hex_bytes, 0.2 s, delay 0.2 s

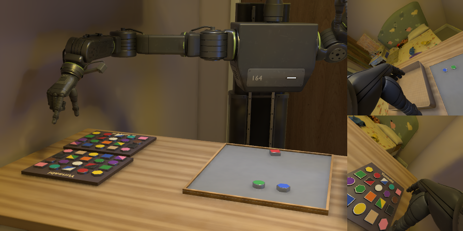R -296 291 1227, -1 100 0, -42 0 -91, 61, tips 13 -11 103, 13 88 104, 5 37 62, -8 34 55, -18 33 50. L 423 42 1145, 0 100 0, -5 0 100, 81, tips 13 10 103, 18 -89 104, 3 -90 105, -11 -90 102, -24 -88 86. Base. Camera 415, 0 23 97, 100 -1 0

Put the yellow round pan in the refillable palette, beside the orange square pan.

done
